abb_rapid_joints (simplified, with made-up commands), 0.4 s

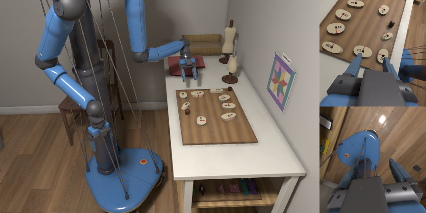R joints 2 -48 108 0 -60 14, 92 -216 771, 0 0 -100, -27 -96 0, 94. L joints 63 -6 100 39 -107 -105, 317 388 904, 43 -49 -76, -75 -66 0, 62. Torso joints 792. Base. Camera 835 -899 1683, -40 71 -58, 88 48 -3
T_ROB_R: MoveAbsJ [1.8,-48.0,108.0,0.0,-60.0,13.7], v10, fine, tool0;
T_ROB_R: g_MoveTo 94.0;
T_ROB_L: MoveAbsJ [63.3,-6.3,99.9,39.0,-107.1,-104.7], v10, fine, tool0;
T_ROB_L: g_MoveTo 62.3;
Set_torso [791.9];
Set_base [0.0,0.0,0.0];

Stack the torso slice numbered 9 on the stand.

T_ROB_R: MoveAbsJ [1.6,-48.0,108.0,0.0,-60.0,13.9], v10, fine, tool0;
T_ROB_L: MoveAbsJ [62.7,-7.9,94.5,38.8,-110.5,-117.3], v150, fine, tool0;
Set_base [0.0,0.1,0.0];
